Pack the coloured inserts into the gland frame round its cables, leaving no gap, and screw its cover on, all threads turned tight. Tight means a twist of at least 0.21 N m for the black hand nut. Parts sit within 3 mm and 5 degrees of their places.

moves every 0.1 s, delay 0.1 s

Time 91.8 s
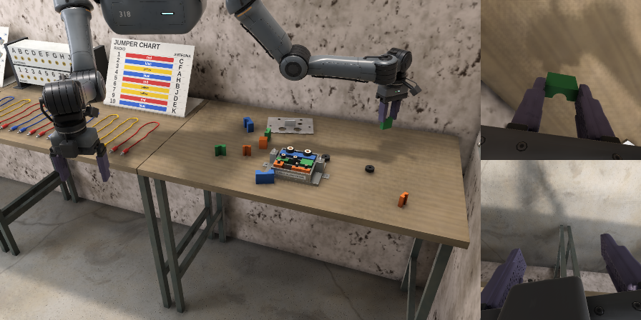C533 R398645452500600500400500505094e378619536 L622670569501600501406501465038e541617575

L447499468499514501500
L445501467499513501500
L445501467500513501500e465515520
L445501467500514501500e463514514
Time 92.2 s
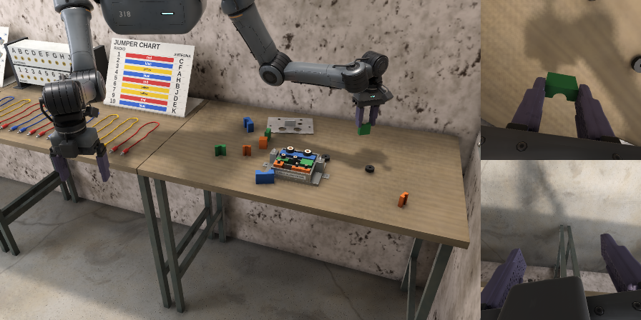C533 R398645453500600500400500505094e378619536 L598669556501600500401501485038e525627587

L445500467500514501500e467511512
L446500468500514501500e474506514
L446500468500514501500e480503514
L446500468499513501500e484502513
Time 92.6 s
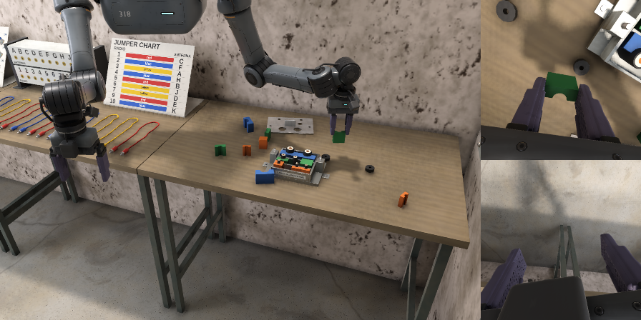C533 R398645453500600500400500505094e378619536 L574669543501600500400501507038e512631595

L446500467499513501500e488501511
L446501467500514501500
L448501468500513500500
L457502474500511500500
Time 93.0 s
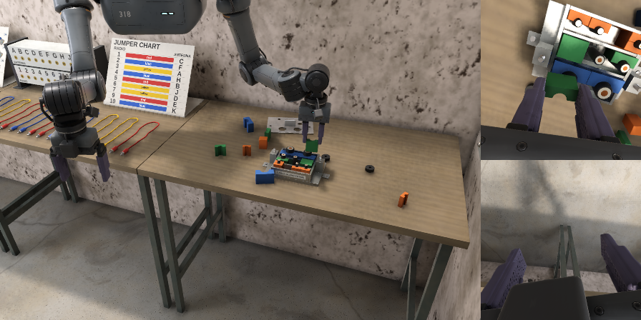C533 R398645452500600500400500505094e378619536 L549669530500600500404500527038e507632600

L468503481500508501500
L482502490
L494501497499501500500
hold
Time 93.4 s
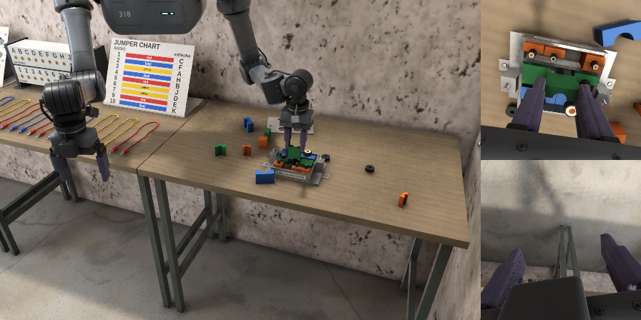C533 R398645452500600500400500505094e378619536 L537670524500600500407500536038e506632601

L500500500
hold
hold
L501501500
L501504500
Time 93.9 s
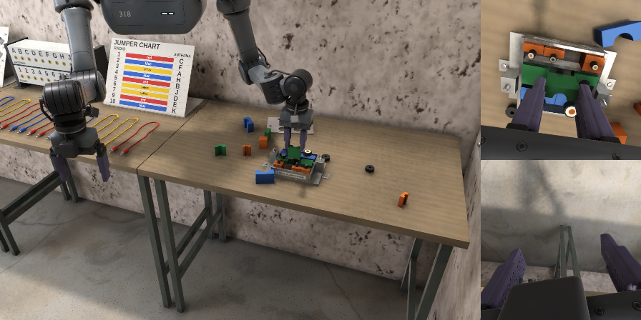C533 R398645453500600500400500505094e378619536 L537670524500600499407500536038e506632601

L500505499
L500505500
L500505502
L501504503
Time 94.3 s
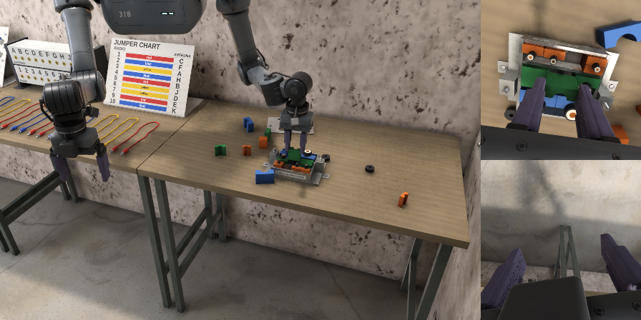C533 R398645452500600500400500505094e378619536 L537672524500600500407500536038e504632601

L501504503
L501505501501500500500
L500506501
L500506501
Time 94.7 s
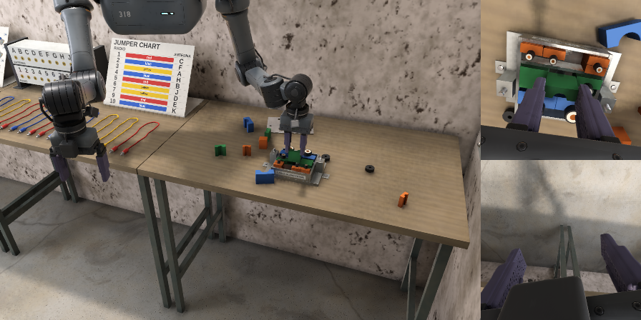C533 R398645452500600500400500505094e378619536 L537674524500600500407500536038e503633601

L500506501
L500506501
L500506501
L500506501
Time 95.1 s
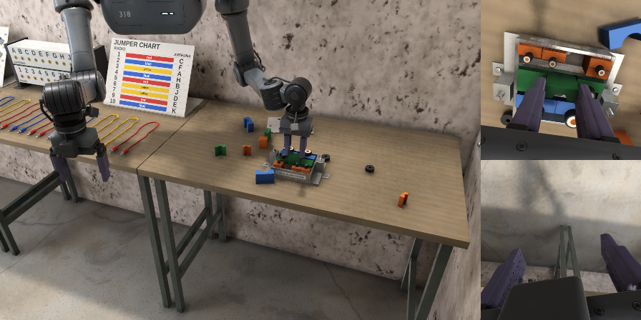C533 R398645452500600500400500505094e378619536 L537677524500600500407500536038e501633600

L500506501
L500505500
L500505500
L500506500
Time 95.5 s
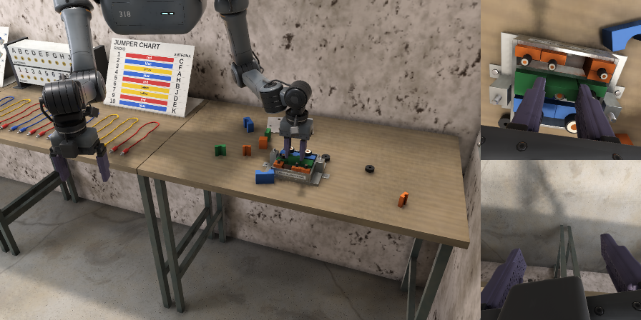C533 R398645452500600500400500505094e378619536 L537679524500600500407500536038e499634599

L500506500
L500505499
L500505499
hold
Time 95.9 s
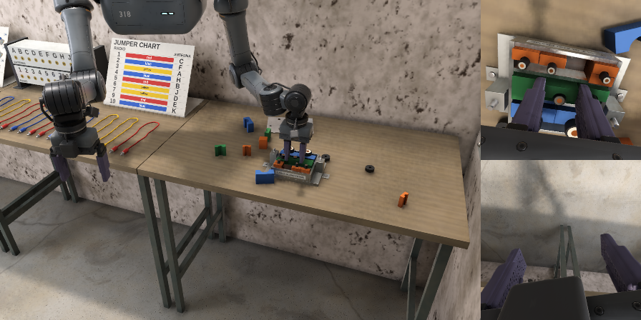C533 R398645453500600500400500505094e378619536 L537682524500600500407500536038e497634598

hold
hold
L500500500500500500510
L500500500500500500505
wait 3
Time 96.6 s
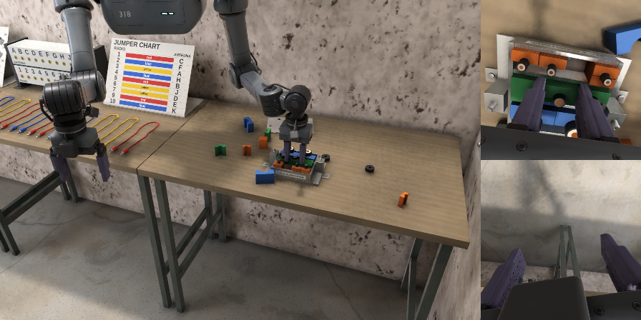C533 R398645453500600500400500505094e378619536 L537682524500600500407500536038e497634598

hold
L500497500
L500490500
L500487500
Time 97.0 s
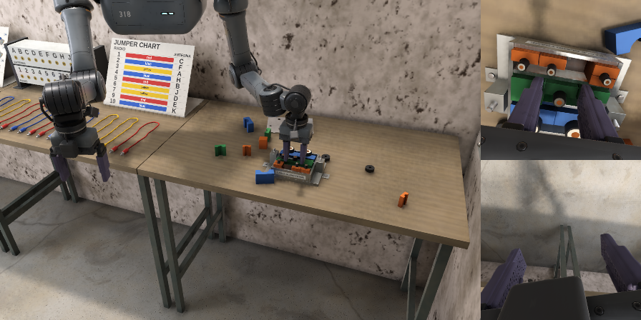C533 R398645452500600500400500505094e378619536 L537682524500600500407500536043e497634598

hold
hold
hold
hold
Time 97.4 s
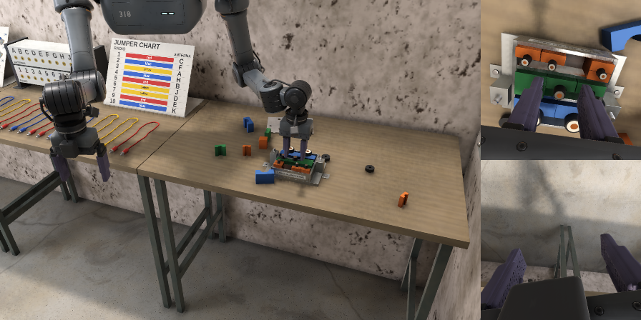C533 R398645452500600500400500505094e378619536 L537678524500600500407500536043e500633599

hold
L500499500
R500495500e500495500 L500495500e500495499
R500488500e500487500 L500488500e500487499
R500481499e500481500 L500481499e500481499
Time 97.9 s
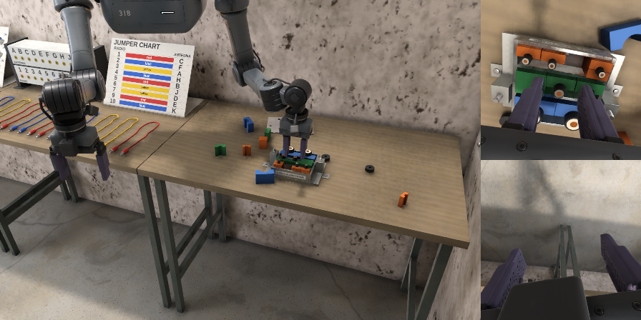C533 R398644453500600500400500505094e378619536 L537677524500600500407500536043e500633599

R500479500e500479500 L500478500e500479500
R500480500e500479500 L500480500e499480499
R500486500e500485501 L500486500e498485499
R500494500 Le499493499
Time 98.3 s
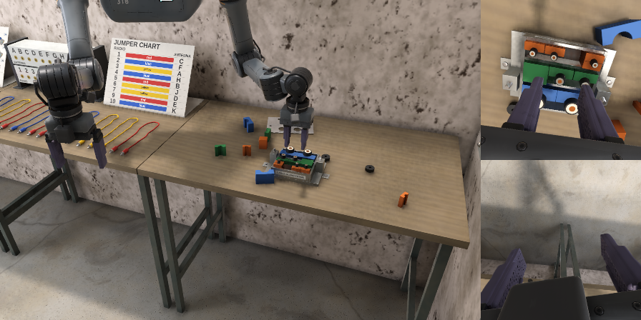C533 R398635452500600500400500505094e378610536 L537668524500600500407500536043e500624599

hold
hold
hold
L503500499500499500503
L515500493500495500500
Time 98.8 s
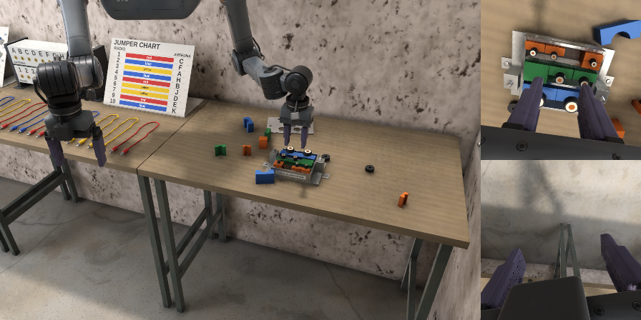C533 R398634452500600500400500505094e378608536 L537667524500600500407500536043e500622599

L530499485500489500500
L544499479499484500500
L551500476499482500503
L553500474500481500503
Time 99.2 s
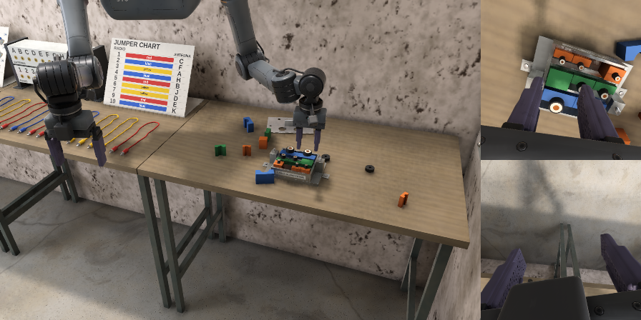C533 R398634452500600500400500505094e378608536 L549667517500600500402500521043e504623588

L555499473500480500503
L555499474500480500500
L554499474500481499500
L554499474500481499500
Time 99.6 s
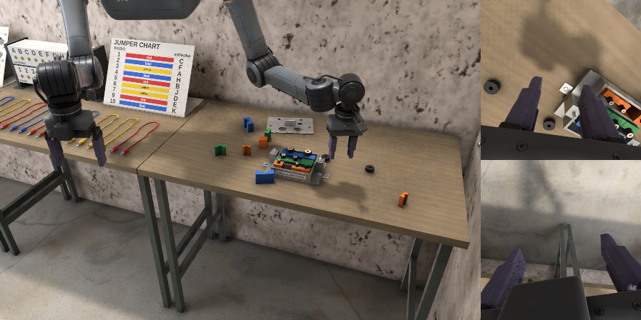C533 R398634452500600500400500505094e378608536 L573667504499600500400499491046e515619565

L554499474500480499500
L555495474500480499500
L552488475500481499500e536450456
L545473478500481499500e535451471
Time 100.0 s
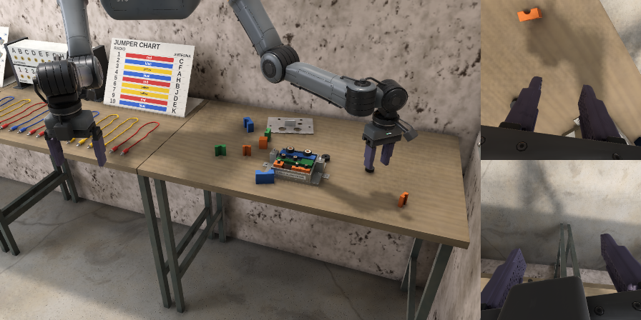C533 R398634452500600500400500505094e378608536 L596667492499600500408499462046e527604540

L536461483500481498500e531453481
L527461488500484498500e522461487
L517470492500488499500e515473492
L508484497500494500500
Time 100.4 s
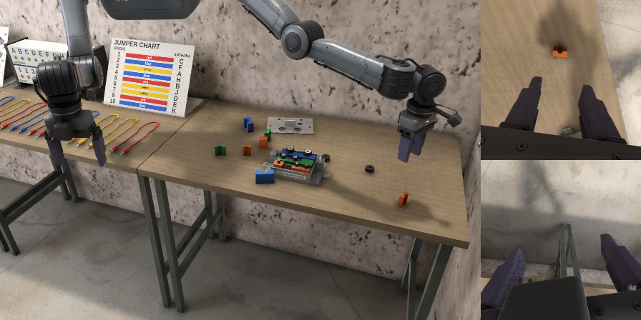C533 R399634452500600500400500505094e378608536 L612652483500600500421500438046e540583529

L502495499500498500500
hold
hold
R500501500
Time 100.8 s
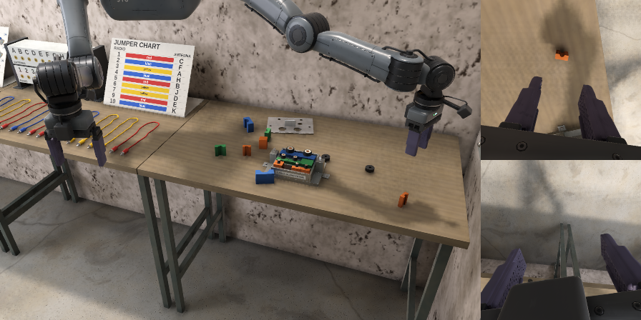C533 R398634452500600500400500505094e378608536 L613648482500600500425500433046e542579528

R500504500e500504500 L500504500e500505501
R500511500e500510500 L500511500e500511501
R500518501e500517500 L500518501e500517500
R500523501e499521501 L500523501e500520500
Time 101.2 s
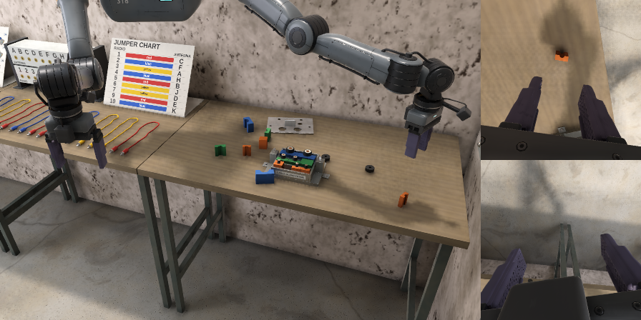C533 R398637452500600500400500505094e378610536 L613650482500600500425500434046e542582528

R500526500e499522501 L500526500e500520500
R500523500e500521500 L500523500e500520500
R500521500e500521500 L500521500e500520500
R500519500e500520500 L500519500e500521500
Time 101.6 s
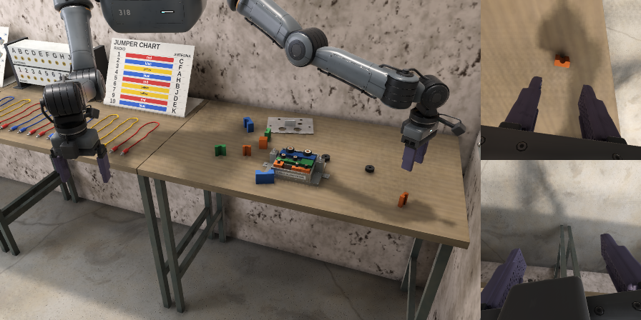C533 R398647453500600500400500505094e378620536 L613661482500600500425500434046e542591528

R500518500e500520500 L500519500e500521500
R500520500e500520500 L500520500e500520500
R500520500e500520500 L500519500e500520500
R500519500e500520500 L500519500e500520500
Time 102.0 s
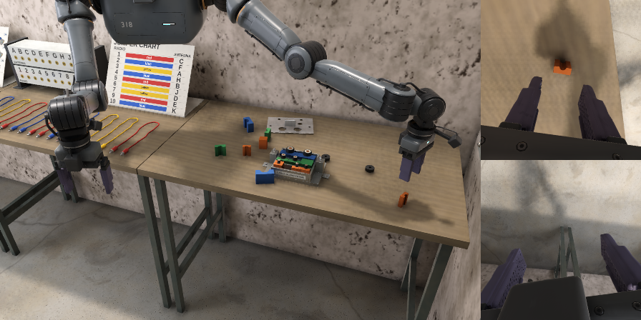C533 R399656453500600500400500505094e378629536 L613670482500600500425500434046e542600528

R500516499e500519499 L500517500e500520500
R500511500e501516498 L500511499e500518500
R500504500
hold
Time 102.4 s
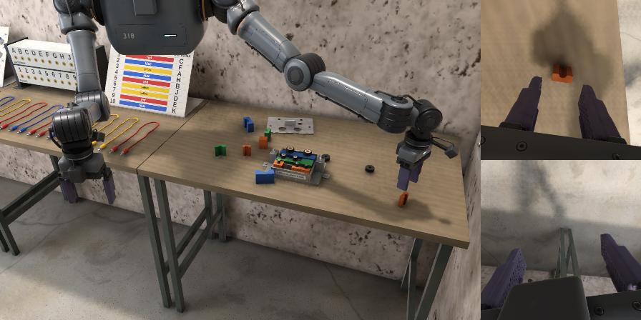C533 R398663453500600500400500505094e378637536 L613677482500600500425500434046e542609528

hold
hold
hold
L499513500500499500500
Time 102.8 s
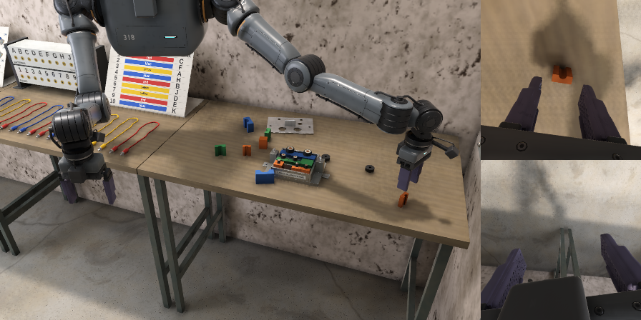C533 R398663452500600500400500505094e378637536 L613677482500600500425500434046e542609528

L498525499500498500500
L498525499
L500517500
L501508500
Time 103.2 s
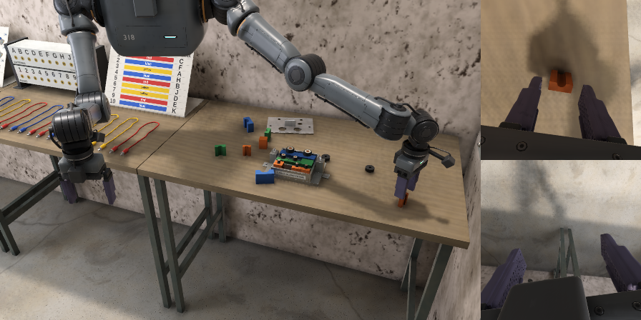C533 R398663453500600500400500505094e378637536 L613685482500600500426500432046e542608527

hold
hold
L500500500500500500460
L500500500500500500460
L500500500500500500460
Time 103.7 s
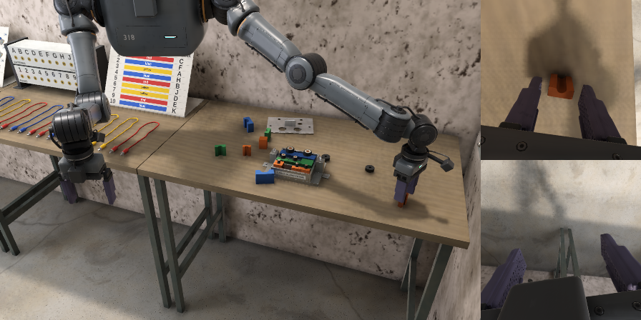C533 R398663452500600500400500505094e378637536 L613687482500600500426500432046e543607528

hold
hold
L500500500500500500469
hold
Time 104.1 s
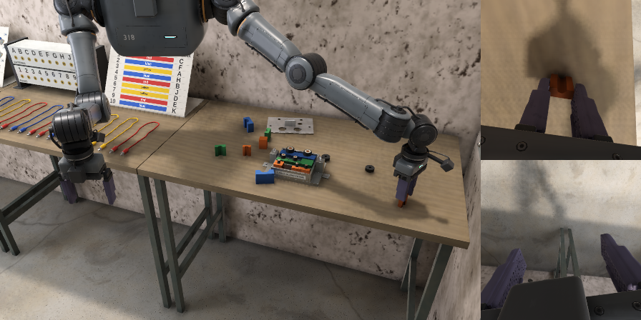C533 R398663452500600500400500505094e378637536 L613687482500600500426500432028e543607528

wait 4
R500498500 L500499500
R500493500e500493500 L500493500e500493501
R500486500e500485500 L500486500e500485501
R500480500e500480500 L500479500e500480500
R500500500e500498501 L500500500e501497500
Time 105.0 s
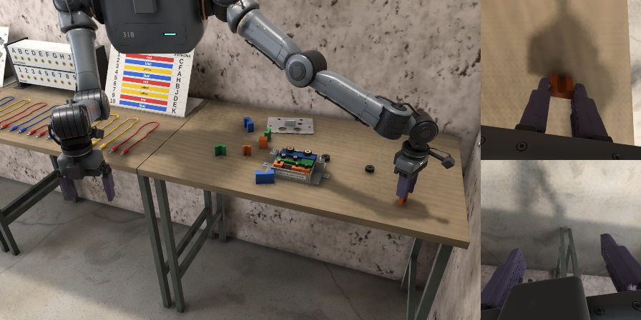C533 R398660453500600500400500505094e378634536 L613684482500600500426500432028e543604528

Re500509500 Le500509500
hold
hold
hold
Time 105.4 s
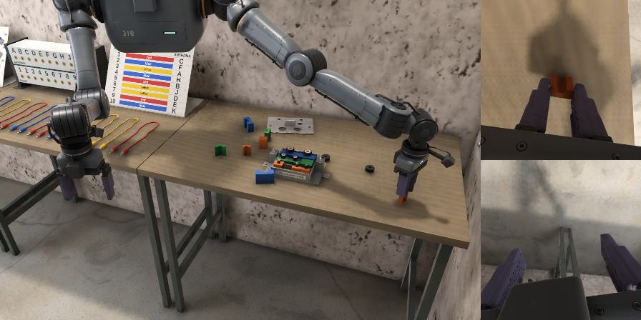C533 R398660453500600500400500505094e378634536 L613684482500600500426500432028e543604528

L498500502500501500500
L487497507500506500500
L474494511501511500500
L466494514501514500500
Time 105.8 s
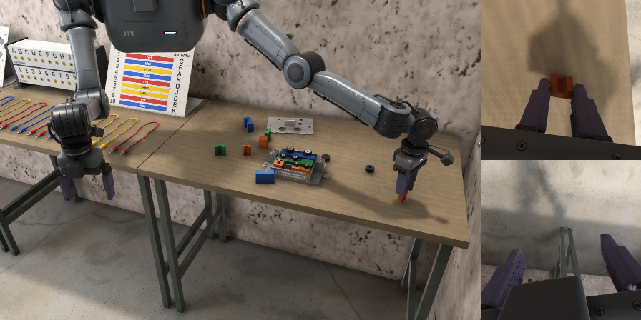C533 R399660452500600500400500505094e378634536 L611683483501600500424500435028e540609528

L465493515500515501500
L467493514500515501500
L469494513501513501500
L480497508501508501500
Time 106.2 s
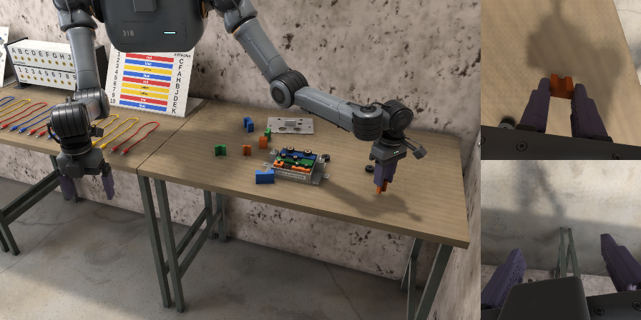C533 R398660453500600500400500505094e378634536 L597679490501600500412501453028e532627541

L493499503500503501500
hold
hold
hold
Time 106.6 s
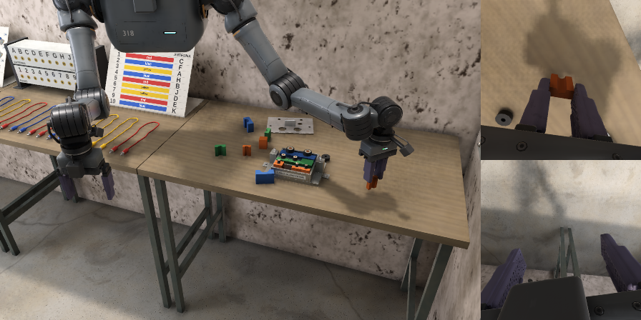C533 R398660452500600500400500505094e378634536 L592679492500600500408500460028e532631547

R500496500e500496500 L500496500e498498501
R500489500e500489500 L500488500e498490501
R500481499e500482500 L500482500e500482500
R500500500e500498501 L500500500e499498499
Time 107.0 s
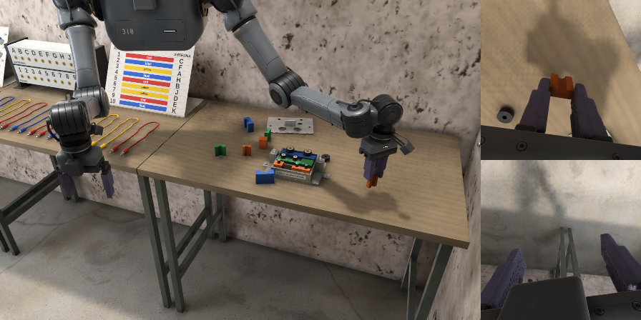C533 R398657453500600500400500505094e378632536 L592676492500600500408500460028e532629547

Re500509500 L500509500e499509500
hold
hold
hold
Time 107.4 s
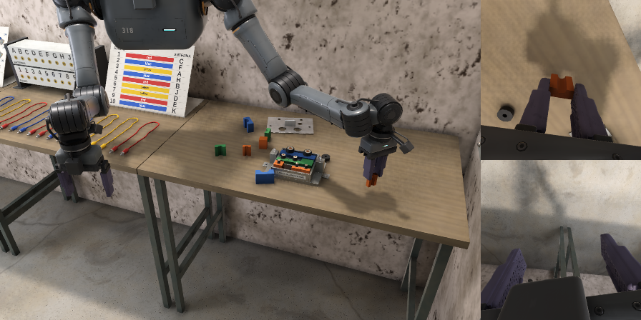C533 R398657453500600500400500505094e378632536 L592676493500600500408500460028e532629548

R500502500
R500510500
R500519500
R500522501
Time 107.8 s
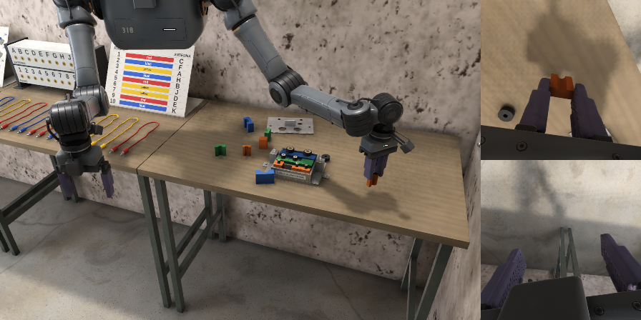C533 R398659452500600500400500505094e378632536 L592676492500600500409500460028e532629547

R500521500
R500513500
hold
hold
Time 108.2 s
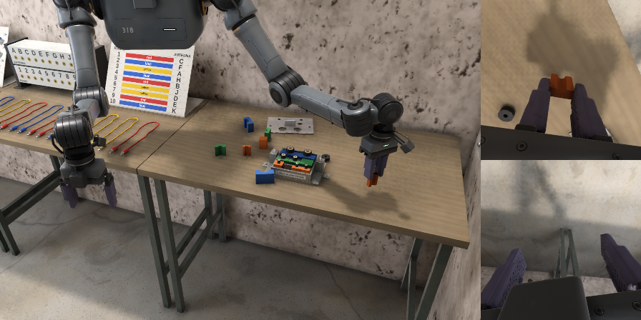C533 R398667453500600500400500505094e377633538 L592676492500600500409500460028e532629547

hold
R500499500
R500495500e500496500 L500496500e500496500
R500488500e500488500 L500488500e500488500
R500481499e500481500 L500480499e500481500
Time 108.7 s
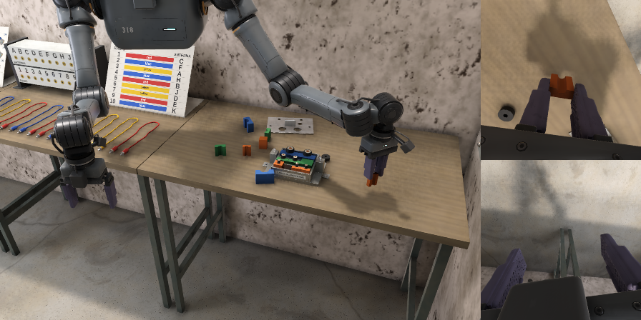C533 R398666453500600500400500505094e377633538 L592675492500600500409500460028e532628547

R500476499e500478499 L500476499e502478501
R500474500e501479499 L500474500e503478502
R500478501e501479500 L500477501e502479501
R500479500e500479500 L500479501e500479500
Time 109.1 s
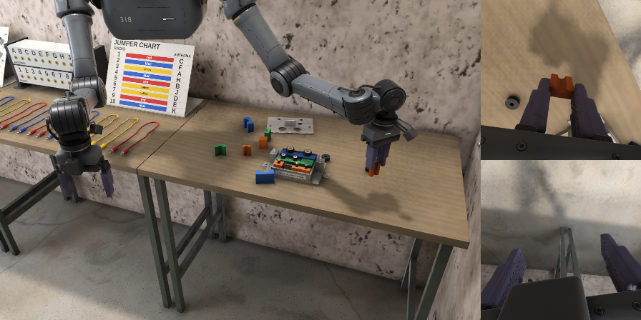C533 R398656452500600500400500505094e377624538 L592665492500600500409500460028e533619548

R500479500e500479500 L500479500e500479500
R500480500e500480500 L500480500e499480499
R500483500e499480501 L500483500e498480498
R499488500e499482501 L500488500e496482497
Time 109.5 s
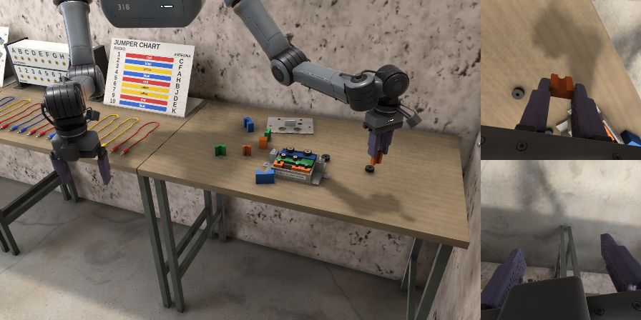C533 R399647452500600500400500505094e377614538 L592655492500600500409500460028e533610548

hold
L500499500
hold
hold
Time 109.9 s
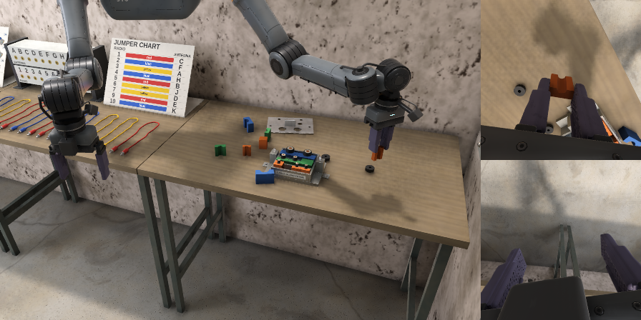C533 R398644453500600500400500505094e377610538 L592653492500600500409500460028e532605547

hold
L493514503500505500500
L484529507500511500500
L473537512500516500500
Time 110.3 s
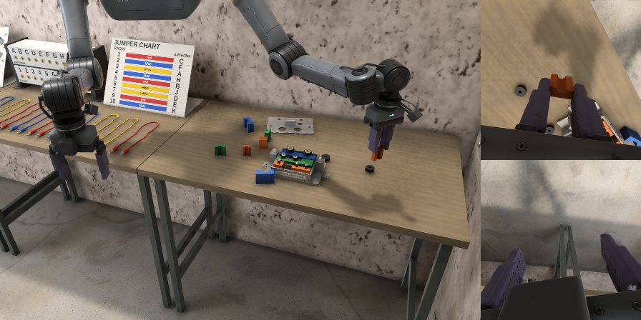C533 R399644452500600500400500505094e377610538 L591655493500600500407500462028e530606548

R500499500 L465535515500519500500
L457523519500519500500
L450509522500519500500
L447502524500520500500
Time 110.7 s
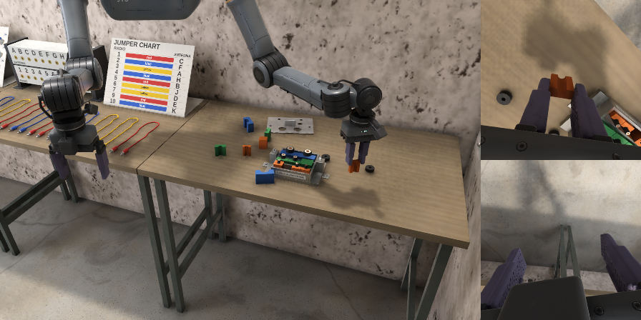C533 R398643452500600500400500505094e377610538 L576668500500600500401500488028e517617558

L447501524501520501500
L447500523501519501500
R500500500 L448500522500518501500
L456502519500516501500
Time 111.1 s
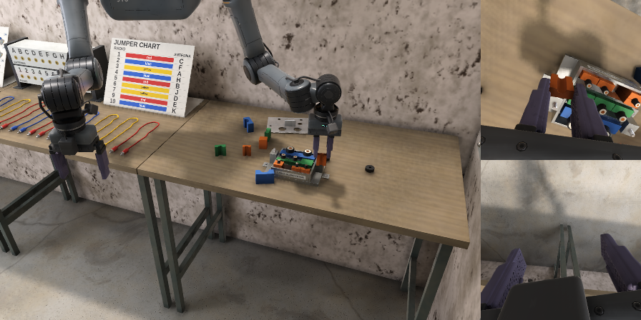C533 R398644452500600500400500505094e377610538 L554669512501600500402501519028e510622581

L468503514500512501500
L484502507500506501500
hold
hold
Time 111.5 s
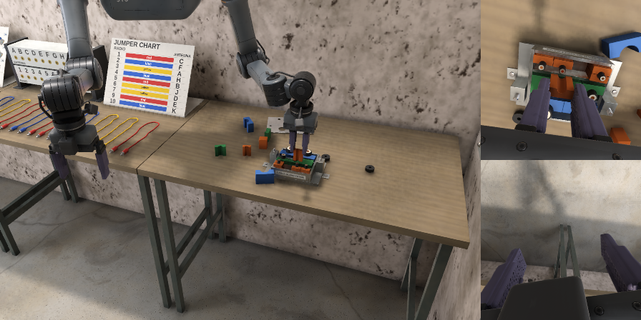C533 R398644453500600500400500505094e377610538 L539670519500600500407500536028e504623593

hold
L500500500
L500502500
L500505499
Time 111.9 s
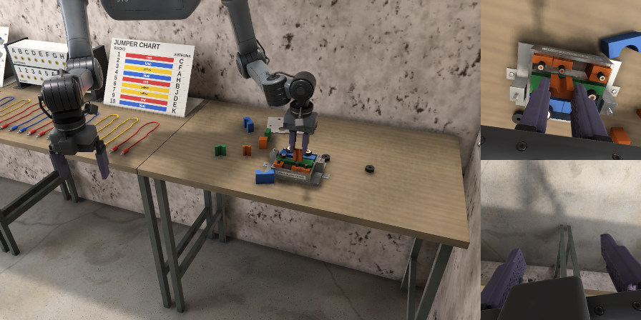C533 R398644453500600500400500505094e377610538 L539670519500600500407500536028e504623593

L500506499500500499500
L500505500
L500505500
L500505500
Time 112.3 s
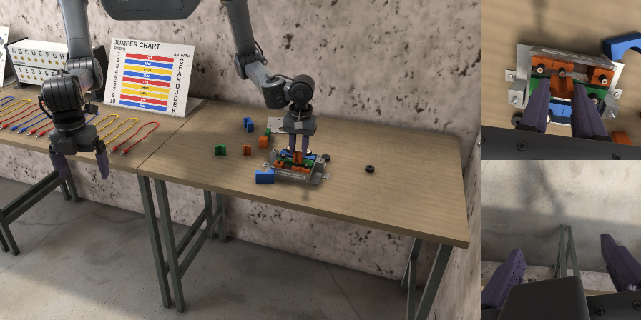C533 R398644453500600500400500505094e377610538 L539673519500600500407500536028e502623592

L500505500
L500506500
L499505498
L499504497
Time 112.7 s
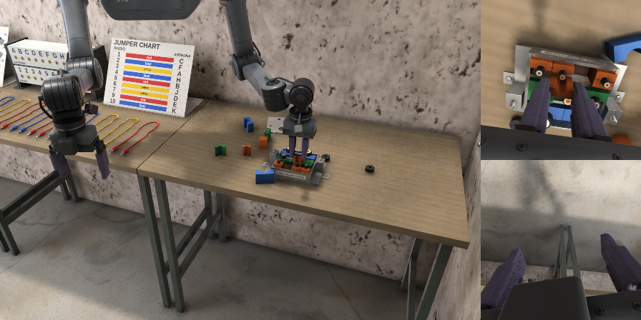C533 R398644453500600500400500505094e377610538 L539675519500600500407500536028e500624591

L499504497
L499505499
L500505499
L500505499
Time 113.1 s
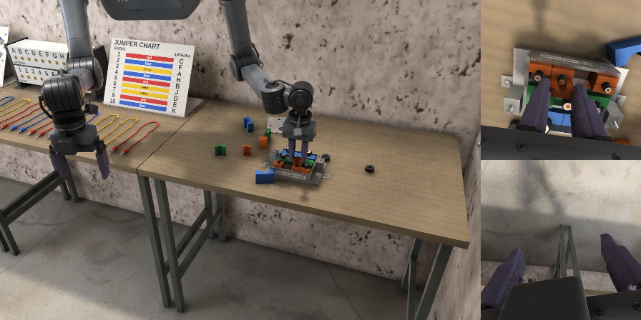C533 R398644453500600500400500505094e377610538 L539677518501600500407500536028e498624590

L500505500
L500505500
L501506500
L501506500
